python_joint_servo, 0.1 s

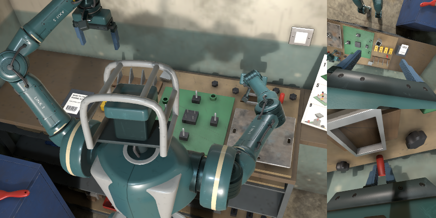R joints 84 20 -117 45 -102 29 -137, 748 -234 53, 67 0 -74, 0 100 0, 19. L joints -12 144 50 84 -34 113 -143, 337 244 536, 0 0 -100, 0 100 0, 110. Torso joints 486. Base. Camera -475 -300 1280, 60 26 -76, 30 -95 -9
right.servo_j([1.473, 0.356, -2.040, 0.781, -1.788, 0.514, -2.386])
right.gripper.move(0.019)
left.servo_j([-0.201, 2.518, 0.865, 1.470, -0.602, 1.965, -2.494])
left.gripper.move(0.110)
torso.move(0.486)
base.move(0.000, 0.000, 0.000)

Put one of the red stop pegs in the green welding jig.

right.servo_j([1.487, 0.364, -2.041, 0.799, -1.791, 0.525, -2.380])
right.gripper.move(0.000)
left.servo_j([-0.200, 2.517, 0.865, 1.472, -0.602, 1.965, -2.494])
